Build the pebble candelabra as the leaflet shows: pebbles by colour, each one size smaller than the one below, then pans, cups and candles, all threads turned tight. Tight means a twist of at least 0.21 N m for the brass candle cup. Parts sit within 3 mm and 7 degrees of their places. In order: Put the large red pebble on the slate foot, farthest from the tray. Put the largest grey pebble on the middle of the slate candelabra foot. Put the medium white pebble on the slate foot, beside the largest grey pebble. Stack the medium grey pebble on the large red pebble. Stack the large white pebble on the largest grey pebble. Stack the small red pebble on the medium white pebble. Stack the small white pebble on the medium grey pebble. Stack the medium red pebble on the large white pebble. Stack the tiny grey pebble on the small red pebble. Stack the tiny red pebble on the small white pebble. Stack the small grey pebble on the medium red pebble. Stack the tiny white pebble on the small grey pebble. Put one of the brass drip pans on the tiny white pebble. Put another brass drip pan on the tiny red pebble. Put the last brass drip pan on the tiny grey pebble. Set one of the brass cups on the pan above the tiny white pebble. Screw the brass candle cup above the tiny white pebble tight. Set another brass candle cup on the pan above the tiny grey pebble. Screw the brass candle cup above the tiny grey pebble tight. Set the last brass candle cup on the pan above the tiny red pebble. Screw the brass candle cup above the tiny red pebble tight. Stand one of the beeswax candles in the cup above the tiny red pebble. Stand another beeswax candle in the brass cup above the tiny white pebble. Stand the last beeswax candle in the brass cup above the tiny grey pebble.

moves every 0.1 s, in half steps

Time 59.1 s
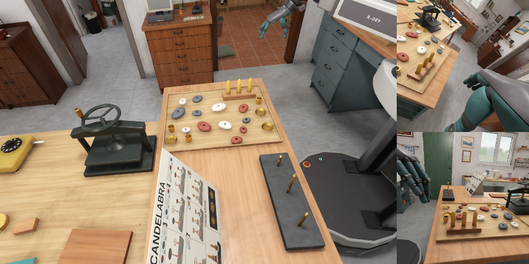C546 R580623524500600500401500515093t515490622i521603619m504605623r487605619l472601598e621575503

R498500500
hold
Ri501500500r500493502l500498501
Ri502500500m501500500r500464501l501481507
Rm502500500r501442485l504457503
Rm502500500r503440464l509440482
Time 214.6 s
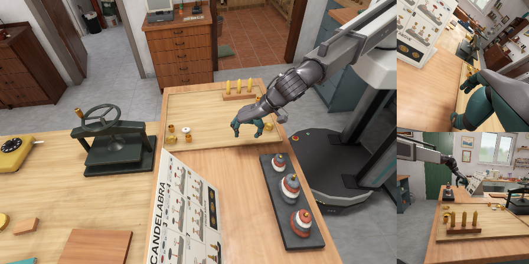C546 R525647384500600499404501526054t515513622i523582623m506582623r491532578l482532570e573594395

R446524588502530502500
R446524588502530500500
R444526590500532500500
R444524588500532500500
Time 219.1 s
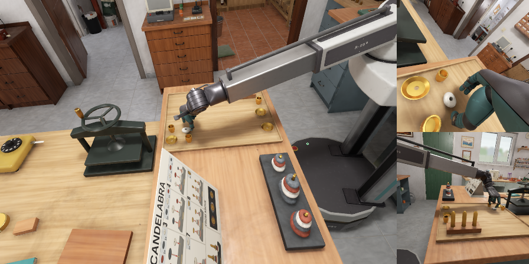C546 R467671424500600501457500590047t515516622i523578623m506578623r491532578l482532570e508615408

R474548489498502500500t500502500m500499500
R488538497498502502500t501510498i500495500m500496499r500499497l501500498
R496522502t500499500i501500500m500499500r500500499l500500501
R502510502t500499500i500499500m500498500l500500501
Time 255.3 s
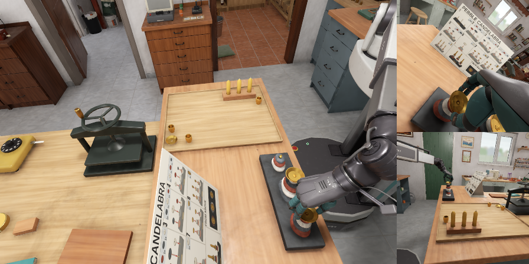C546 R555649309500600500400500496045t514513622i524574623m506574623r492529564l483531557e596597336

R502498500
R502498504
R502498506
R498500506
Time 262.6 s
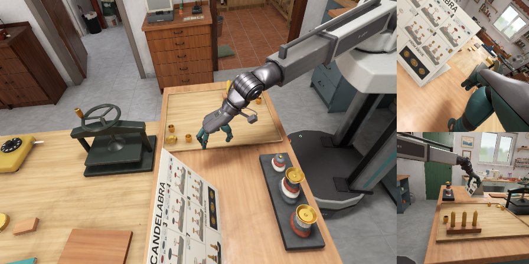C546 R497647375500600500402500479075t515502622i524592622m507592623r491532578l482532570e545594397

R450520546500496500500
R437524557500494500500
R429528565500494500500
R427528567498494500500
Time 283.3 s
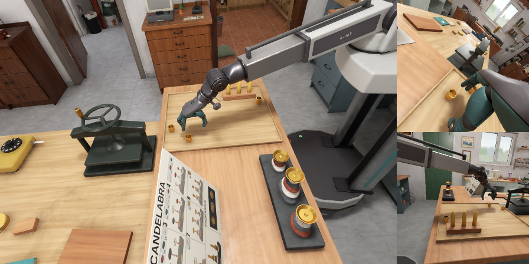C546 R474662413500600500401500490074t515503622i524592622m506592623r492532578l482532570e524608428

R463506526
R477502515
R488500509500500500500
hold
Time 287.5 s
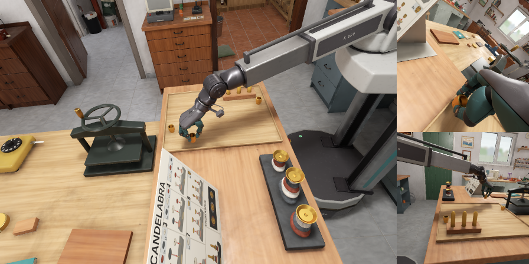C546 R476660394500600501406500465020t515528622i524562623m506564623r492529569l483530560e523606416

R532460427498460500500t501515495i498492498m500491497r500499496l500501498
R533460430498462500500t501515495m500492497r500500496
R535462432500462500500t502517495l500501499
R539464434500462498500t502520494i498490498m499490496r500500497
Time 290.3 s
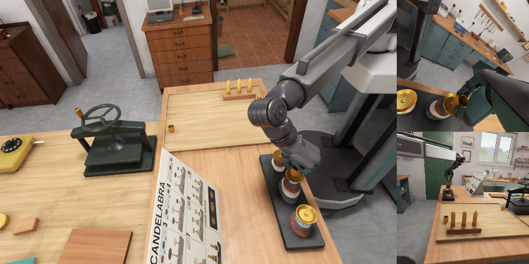C546 R555637337500600499596500474020t516528622i524561623m506564623r492529564l483531556e545586358

R498496500502454500500t502520493i498490497m499489495
R500498502502478498500t501518494i498491498m500490496
Rt501516495i498493498m500491496
Rt501515495m500492497
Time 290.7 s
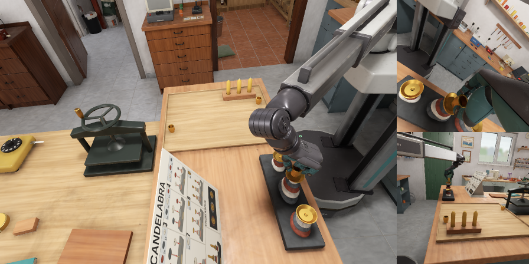C546 R555637336500600500600500495020t516527622i524561623m506563623r492529564l483531556e544586352

Rt501514495i499494498m500493497
Rt501516495
Rt502519494i499492498m500491497
Rt502522493i498491498m500490496
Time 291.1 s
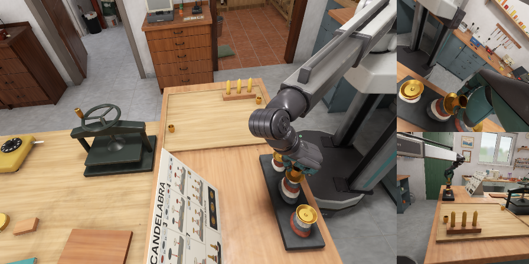C546 R555637336500600500600500495021t515527622i524561623m506564623r492529564l483531556e544586352

hold
Rt502521493
Rt502519494
R498500504
R504506508
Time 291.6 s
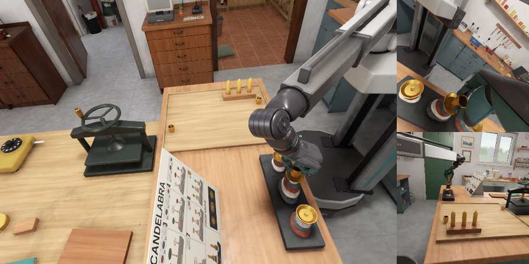C546 R555637336500600500600500495020t515527622i524561623m507564623r492529564l483531556e544586352

R508514510
R508516508t502518494i498492498
R502516504
hold
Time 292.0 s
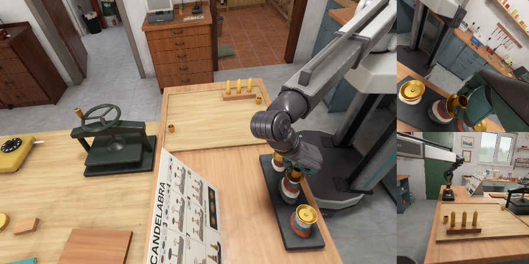C546 R556640338500600500600500495021t515527622i524561623m507563623r492529564l483531556e545589353

hold
R500502502498520500500t502522492
R500502502498544500500
R500502502500572500500
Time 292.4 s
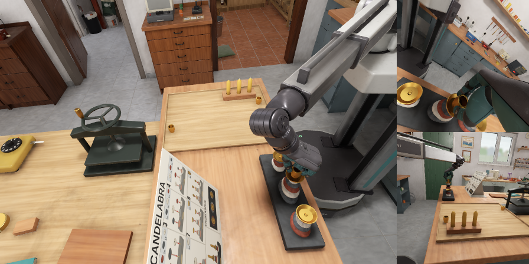C546 R556640337500600500598500480020t515526622i523561622m507563623r492529564l483531556e546589357

R498502500500596500500t503521493i499492498
R498502498498608500500
R498502498498610500500
R496502498498610500500
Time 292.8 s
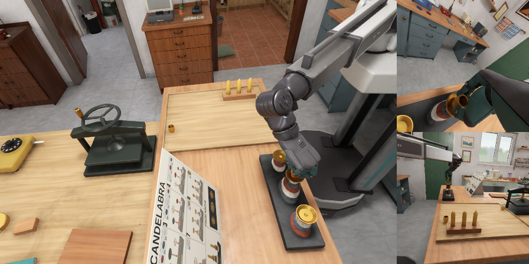C546 R556640337500600500560500420020t515527622i524560622m507563623r492529564l483531556e555589374

R496502500498612500500t503519494i498493498
R496500500498612502500
R494500500500610502500
R494500500498610502500t503523492i498490498m499489496
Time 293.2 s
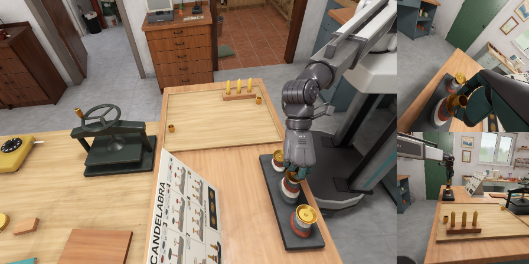C546 R556641336501600501483501402021t516527622i524561623m507563623r492529564l483531556e574589382

R494500502498610502500t503526490i498488497m499487495
R494500502498608502500t502527489
R494500502500610502500t502525491m499488495
R494500504500610502500t501523492i498491498m499489496
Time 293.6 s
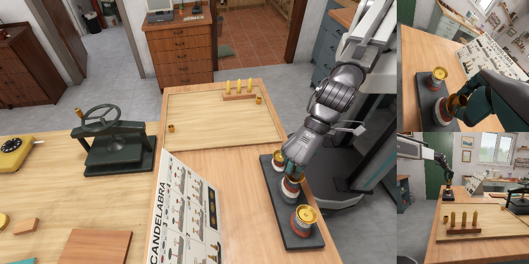C546 R555641336501600500418501443020t516527622i524560622m506563623r492529564l483531556e590589375

R494500504500610502500t501521493i498492498m500490496
R494500504502610502500t501519494i498493499m500492497
R494500506502610502500t501517495i499494499m500493497
R496500506502612502500t501516495i499495499
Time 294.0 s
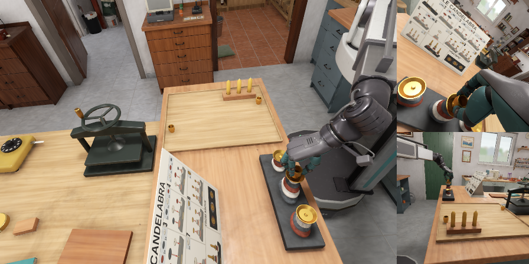C546 R555641337500600499402501520020t516526622i524560622m506563623r492529564l483531556e595589357

R496500508502610500500t501515495i499496499m500494497
R496500506502610498500m500494498
R498500506502608498500t501518495i499495499
R498500506502588500500t502523492i499493498m499492497
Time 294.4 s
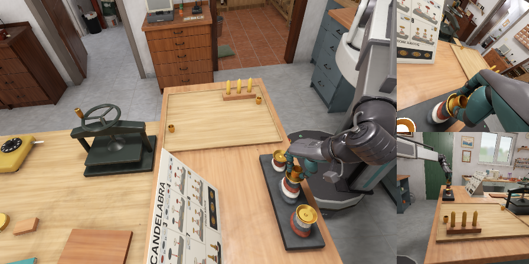C546 R554641337500600499446501584021t515526622i524560622m507563623r492529564l483531556e585589339

R498500506502564500500t503524492m499490496
R498498506502536498500t503523492
R498498506502514498500t503525491i498492498m500489496
Rt504528489i498490498m500488495
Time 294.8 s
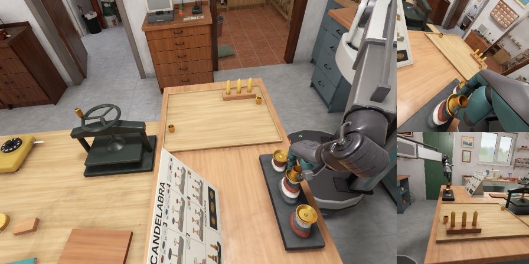C546 R555640337500600500474500597020t515526622i524560622m506563623r492529564l483531556e578589334

hold
R498500504t502520493i498493498m500491496r500500499
R498500504500498500500t501507498i499498500m500497499
R498500504500496500500t500499500i500501500m500501500r499500500l499500500
R498500504500492500500i500501500r499500500l499500500
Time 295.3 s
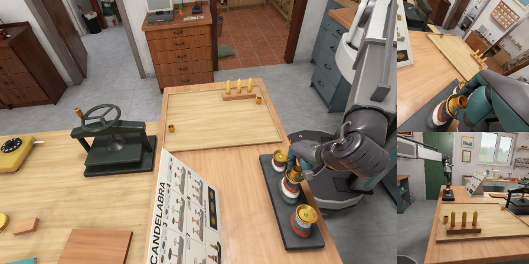C546 R554640338500600500472500596023t515523622i524560622m506563623r492529564l482531556e579589334

R498500504500486500500i500502500m500502500r500501500l501500500
R498500502500470500500t500501500r501500500l501500500
R498500502500450500500t500499499i500504500m500503500
R500500504500424500500t499495499i500509500m500508500r500500503l500500502
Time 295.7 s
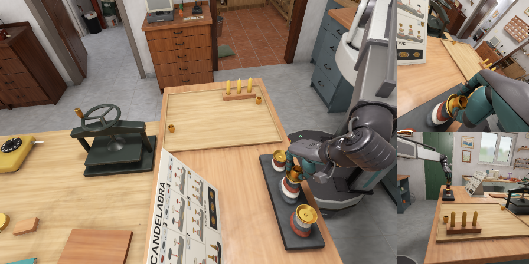C546 R554641338500600500452500588026t516522622i524562623m507565623r492529564l483531556e583589337

R500498504498404500500t499493499i500512500m500509500r499499506l500500508
R500498504498394502500t499496500r499501509l500500510
R500498502498394502500t500500501l500500505
R500498502500392502500t500503501r500502505l500500505
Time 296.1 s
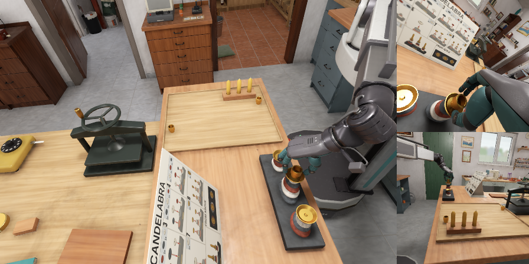C546 R555641338501600500403501524041t515518622i524574623m507574623r492530574l482531565e594589354

R498498502498392502500r500501503l500500504
R498498502498394502500t500503500r500501503
R498496502498392502500l500501502
R498496502498392500500l500501502
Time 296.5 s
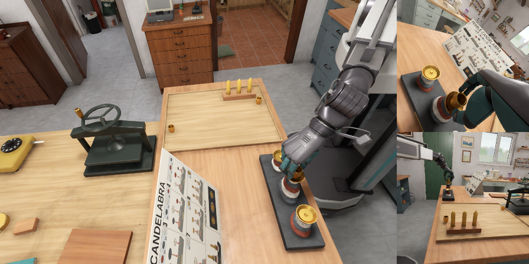C546 R555641338500600502415501448038t515521622i524574623m507574623r492531577l482531568e592589373

R498496502496394500500
R496496502496394500500l500501502
R496498502496394500500
R496498500498394498500
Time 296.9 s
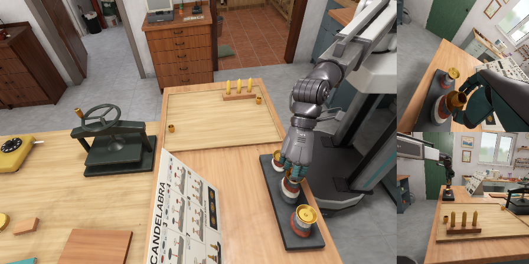C546 R555641338499600501475501403038t515521622i524574623m507574623r492531578l482532570e578589383

R498498500498392498500
R498496500498394498500
R498496500498394498500
R498498500500394498500
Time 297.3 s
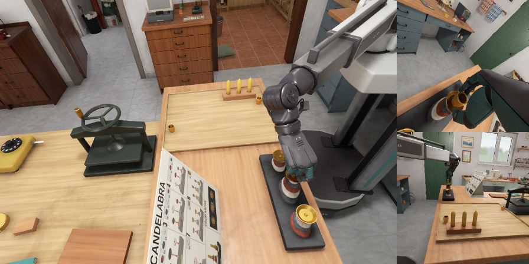C546 R555641337499600500542501409038t515521622i524574623m507574623r492531578l482532570e559589378

R498498500500392498500
R500498500500392498500
R500498502502396498500
R500498502502414498500
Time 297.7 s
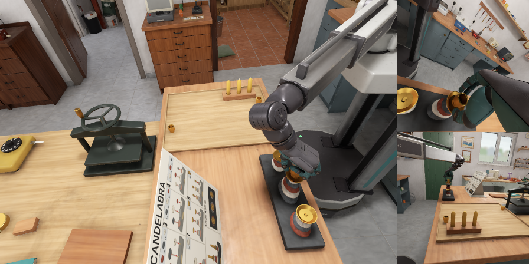C546 R555641337499600499596501472038t515521622i524574623m507574623r492531578l482532570e547589361

R498498500502436498500
R500498500502464498500
R498498502502486498500
hold
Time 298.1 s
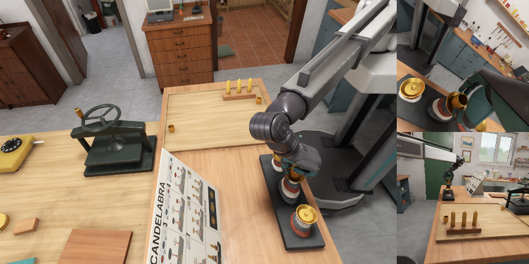C546 R555641337500600500600500495038t515521622i524574623m507574623r492531578l482532570e545589353

hold
R500498500t500502500i500499500m500498500
R502498500t500506500i500496500m500495500
Rt500509500i500492500m500492500
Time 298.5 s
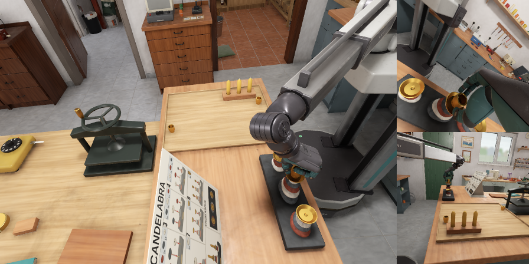C546 R556640337500600500600500495032t515525622i524572623m506571623r492531578l482532570e545589353

R500500502500502500500t500505500i500490500m500495500
R498500502500516500500t500500499i500496500m500495500
R498500502498534500500t500499499i500496500m500495500
R498500502498562500500t502516495i499493498m499494497r500500498l501500499
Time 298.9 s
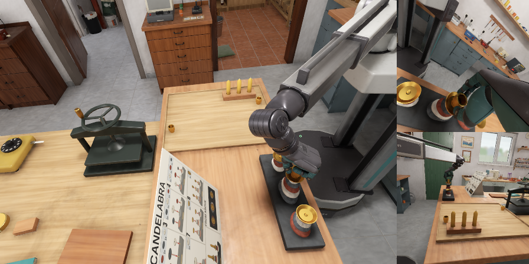C546 R556641336500600500597500477024t515526622i524566623m506565623r492531578l482532570e545589356

R498498504500588500500t503530489i498485496m499488494r500499496l501499497
R498498504500600500500t506539481i497480493m499483491l502499496
R498498504498600500500r500499496l502499496
R500498504496602500500t508536482i496480494r500499496l502500496
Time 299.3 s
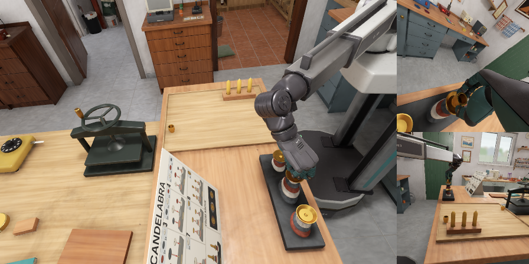C546 R555641337500600501558501419018t512530621i525564623m506563621r492530574l483531565e552589372

R500498502498604500500t508534483m499485493r500499496l501499496
R500498502498602500500t509532485i496482494m499486494r500499496l501499496
R500498502498600502500t508528488i497485495m500488495r500499496l500499496
R502498502500602502500t507524491i497487497m501492497r500499496
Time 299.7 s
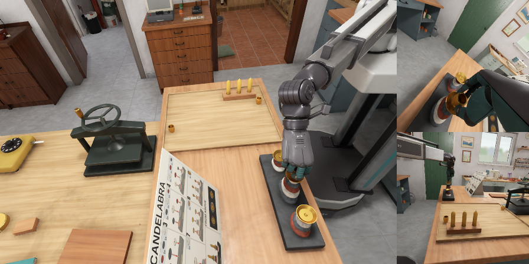C546 R555641337501600501487501401019t513530621i525565623m505562621r492529569l484530560e570589382

R502498502500602502500t506520492i497489497m501494498r500499496l500501498
R502498502498602502500t506519493r500499496
R502498500498602502500t506516495i498490498m500495499r500500496l500501499
R502498500500602502500t505518494i498487497m500493498l500501499
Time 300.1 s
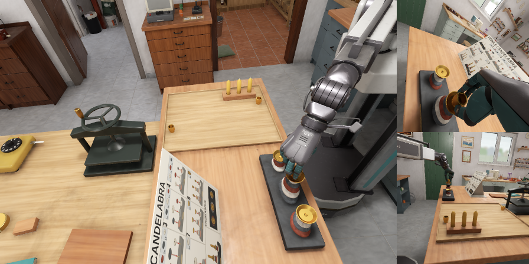C546 R555641337501600500423501436020t514529622i524566623m506563622r492528566l483531557e587589379

R502498498500602502500t506522492i498485496m500491497
R500498498502602502500r500501498
R500498498502602502500t506521492i498486496m500492496
R500498498502602502500
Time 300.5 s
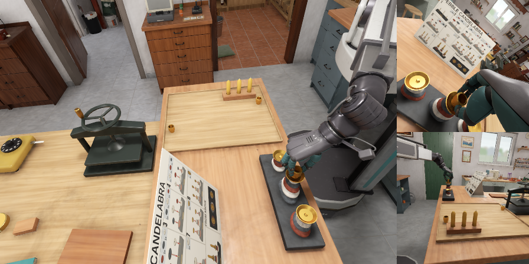C546 R555641338500600499400500506020t514529622i524565623m506563622r492529564l483531557e596589364

R500498498500602500500
R498498498500602500500t506524491i498485496m500492497
R498498498502602500500t506526490i497484496m500491497
R498498498502602498500t507526489m500490496
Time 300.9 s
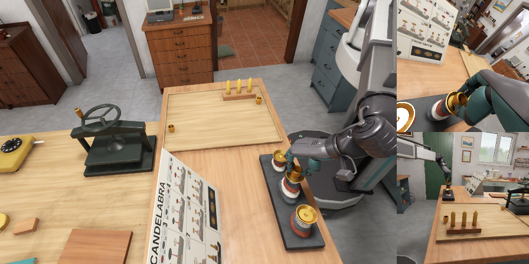C546 R556641337499600499431500572019t513530621i524566623m505563622r492529564l483531557e591589345

R498498498502598498500
R496498500502576498500t507524490m500491496
R496498500502550498500t506523491
R496498502500524498500t506522492i498484496m501492497
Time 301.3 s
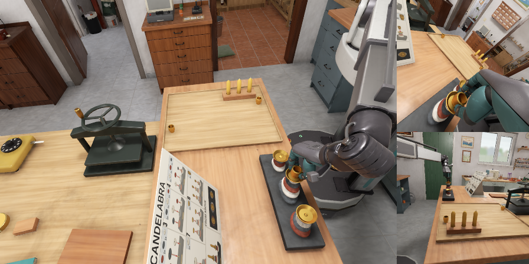C546 R556641337500600500473500596019t514530622i523566623m505563622r492529564l483531557e580589334

R496498502500508500500t505521492i498485496
R496498502500502500500t505520492m500493497
Ri498486496
Rt504515495i498490497m500495498
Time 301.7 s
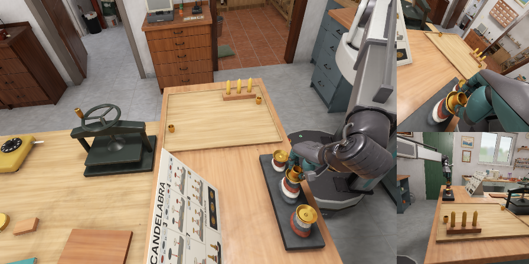C546 R556641337500600500474500597020t514530622i524566623m505563622r492529564l483531557e579589333

R496498502500498500500t502505499i499496500m501498500
R496498502500496500500t500499500i500501500m501500500r500499500
R496498502500490500500m500501500r500500499
R496500502500484500500i500501500r500501500
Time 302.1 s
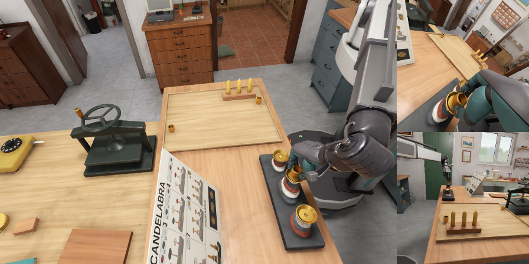C546 R556641337500600500470500595024t514528622i524568624m506565623r492529564l483531557e580589334

R498500502500468500500t501500500i500501500m500501500r500501500
R498498502500448500500t501498500i500503500m500503500
R498498502500424500500t501493500i500505500m501507500r499500503l500499504
R498498502500406500500t501492500i500506500m501509500r499500507l500500504
